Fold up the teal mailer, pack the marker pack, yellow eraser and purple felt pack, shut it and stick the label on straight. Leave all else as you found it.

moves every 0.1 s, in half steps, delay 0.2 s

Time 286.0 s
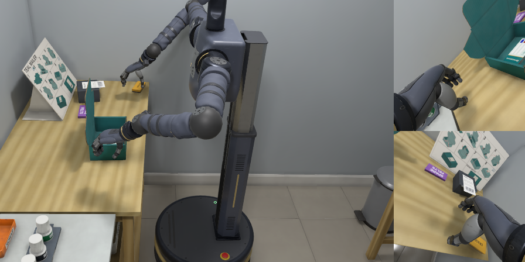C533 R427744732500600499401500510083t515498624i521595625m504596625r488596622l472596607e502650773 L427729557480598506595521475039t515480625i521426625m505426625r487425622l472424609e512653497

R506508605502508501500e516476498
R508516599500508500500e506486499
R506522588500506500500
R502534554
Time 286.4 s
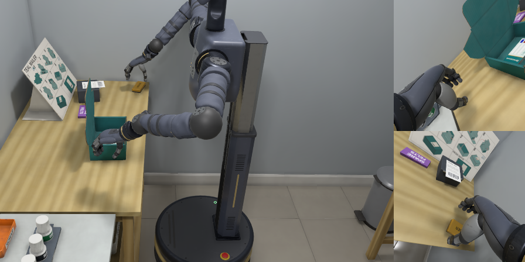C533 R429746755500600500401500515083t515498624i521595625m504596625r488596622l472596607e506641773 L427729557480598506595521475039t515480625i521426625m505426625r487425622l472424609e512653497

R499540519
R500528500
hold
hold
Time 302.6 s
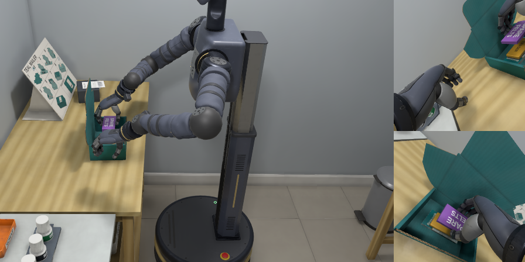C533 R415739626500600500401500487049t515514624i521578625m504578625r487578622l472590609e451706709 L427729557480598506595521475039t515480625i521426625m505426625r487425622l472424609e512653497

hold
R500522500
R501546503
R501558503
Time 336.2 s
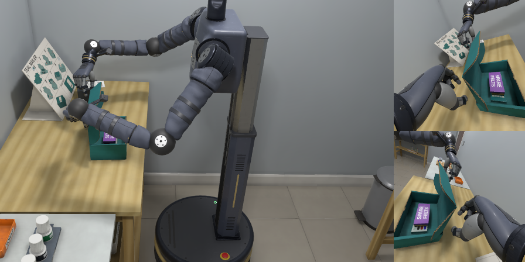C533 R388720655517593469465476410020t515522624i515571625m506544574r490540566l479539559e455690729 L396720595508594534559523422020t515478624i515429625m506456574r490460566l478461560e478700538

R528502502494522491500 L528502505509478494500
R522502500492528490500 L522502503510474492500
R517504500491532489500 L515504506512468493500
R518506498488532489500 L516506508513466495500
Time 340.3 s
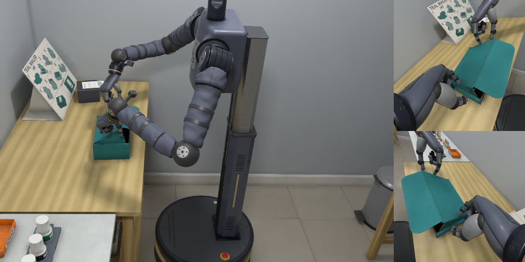C533 R416732658528594483434506425020t516523624i515571625m506544574r490540566l479539559e471692743 L427731599522595524583495445020t516478625i515428625m506456574r490460566l478461560e499705530

R464498449500464507500 L509482518502536516500
R465504448499462509500 L508486520500536517500
R467504446499462509500 L510488521499536516500
R468504447499464509500 L510486521499534516500
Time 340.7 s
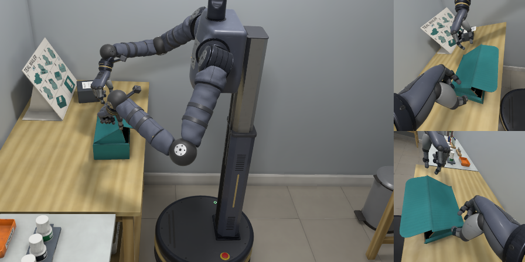C533 R409727650527596489452503412020t516523624i515571625m506544574r490540566l479539559e462690736 L428724600517597519569502428020t516478625i515428625m506456574r490460566l478461560e497701527

R468504447500464510500 L510486521500534517500e486502507
R468506447500462510500 L512488522500536517500e486504510
R467504446499462509500 L512488522500536517500
R467506449499464509500 L510486524500532517500
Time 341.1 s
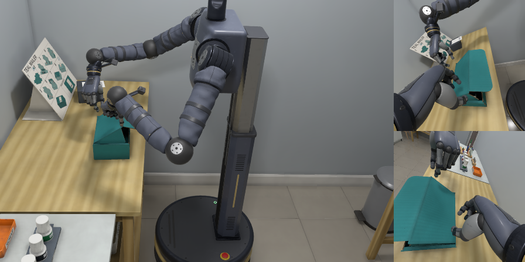C533 R402729639523597496479501402020t516523624i515571625m506544574r490540566l479539559e451690721 L430721604509598515547509412020t516478625i515428625m506456574r490460566l478461560e494701527

R471520449499464509500 L515488532499516516500
R474540453499466509500 L519488540499498516500
R487568469500478507500 L518492534499478512500
R500586490 L514498526501466506500
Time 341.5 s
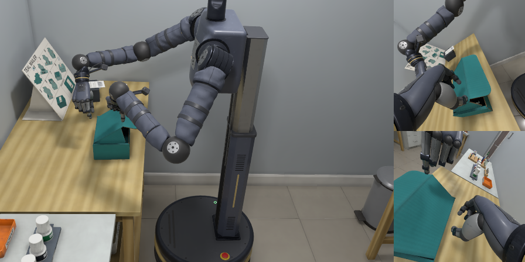C533 R395732628518598500506499400020t516523624i515571625m506544574r490540566l479539559e443686704 L432719610499599513530513406020t516478625i515428625m506456574r490460566l478461560e491701529

R506582502 L512500522502462501500
R505558503 L510500521502460501500
R503530502 L508500520502460501500
L509502518500460500500
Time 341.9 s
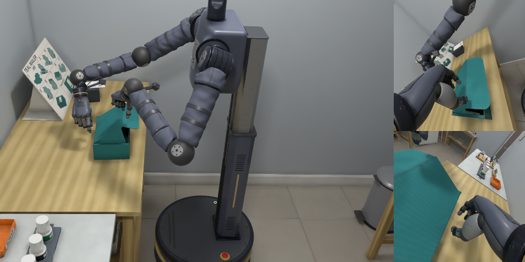C533 R394748625516599502513500401020t516523624i515571625m506544574r490540566l479539559e443689693 L435718616492599513552515416020t516478625i515428625m506456574r490460566l478461560e495706532

R500500500 L509502518499462502500
L508500520499462502500
L508500520500460500500
L508502520500460500500e522534563
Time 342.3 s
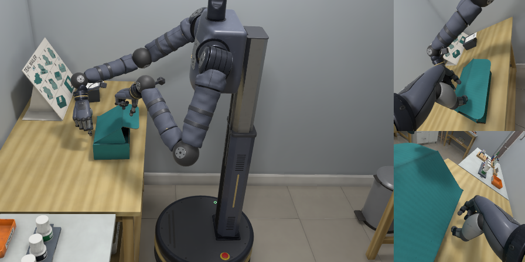C533 R394751626515599502512500401020t516523624i515571625m506544574r490540566l479539559e444690693 L437718620488599510574516434020t516478625i515428625m506456574r490460566l478461560e500712540

L508502520501462503500
L509502518499462502500
L509500518499460502500
L507500519500460500500
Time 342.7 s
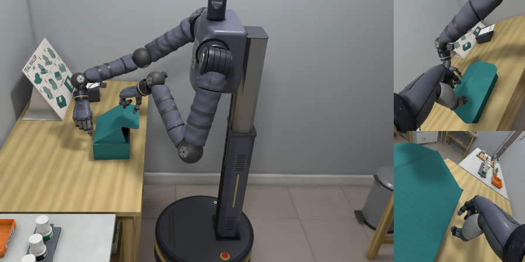C533 R394751626515599502512500401020t516523624i515571625m506544574r490540566l479539559e444690693 L438718624485599507589517458020t516478625i515428625m506456574r490460566l478461560e504719553

L507502519500462500500
L508502520499462502500
L508502520499462502500
L508502517500464500500
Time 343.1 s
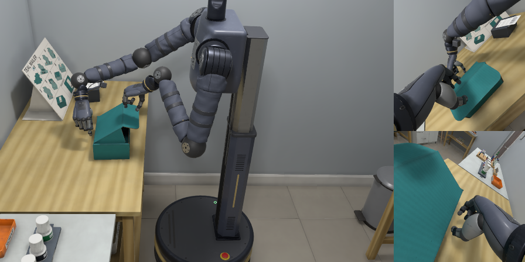C533 R394751626515599502512500401020t516523624i515571625m506544574r490540566l479539559e444690693 L440719628483599502598517486020t516478625i515428625m506456574r490460566l478461560e507723567

L505500513500472500500
L503500509499480502500
L501500506500490500500
L502500501500496500500
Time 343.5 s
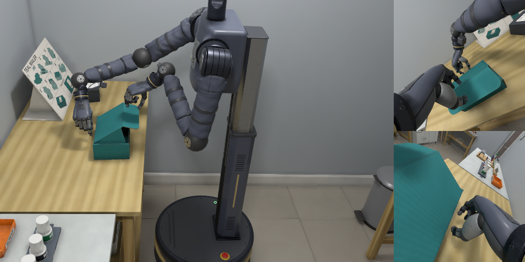C533 R394751626515599502512500401020t516523624i515571625m506544574r490540566l479539559e444690693 L441719631483598498598517510020t516478625i515428625m506456574r490460566l478461560e509724580

hold
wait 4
Lt499501500i500498500m500500501
Lt499508501i500490501m499500511r500500503l501500501
Lt499520502i502480502m498491532r499499524l502503513
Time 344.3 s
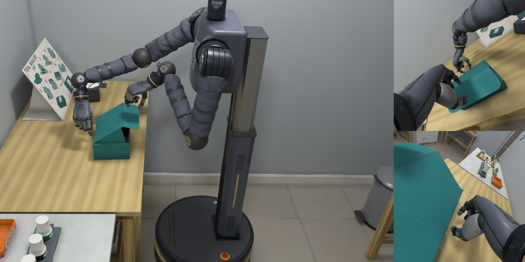C533 R394751626515599502512500401020t516523624i515571625m506544574r490540566l479539559e444690693 L442719632483598498598518513020t516478625i515428625m506456574r490460566l478461560e510724582

Lt500526500i503472499m497463547r497474550l499491538
Lt501526497i502477498m498440539r495448552l495459547
Lt501517496i504486497m499447519r498436530l491434529
hold
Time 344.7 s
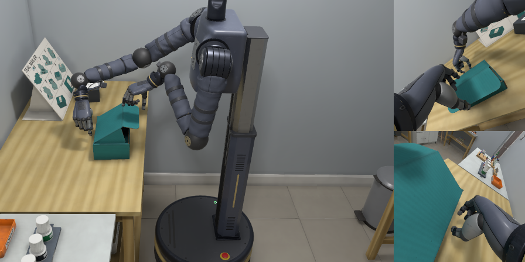C533 R394751626515599502512500401020t516523624i515571625m506544574r490540566l479539559e444690693 L442719632483598498598518513063t515499626i517404626m504437616r489451605l480461586e510724582

Lm501489499l498470493
Lr501493499l500490495
Li501497499
Ll500499499
